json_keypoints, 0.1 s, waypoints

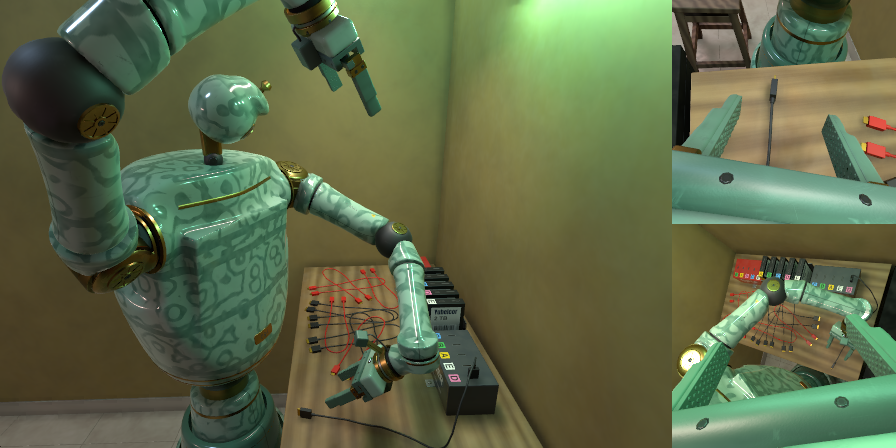R 367 21 690, 11 62 -78, 80 -52 -29, 110. L 329 22 88, -76 -18 -62, -19 98 -6, 76. Base. Camera 645 -542 700, -46 82 -34, 88 48 -2
{"right": {"points": [353.1, -52.9, 783.8, 314.4, 54.8, 709.5, 419.0, -12.4, 671.3]}, "left": {"points": [420.4, 44.0, 162.6, 320.0, 69.1, 85.1, 338.2, -25.3, 90.8]}, "base": [0.0, 0.0, 0.000]}

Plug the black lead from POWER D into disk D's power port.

{"right": {"points": [352.8, -52.9, 784.4, 313.4, 54.6, 710.1, 418.4, -12.0, 672.0]}, "left": {"points": [415.3, 39.7, 145.6, 309.8, 62.2, 74.3, 332.3, -31.5, 76.6]}}
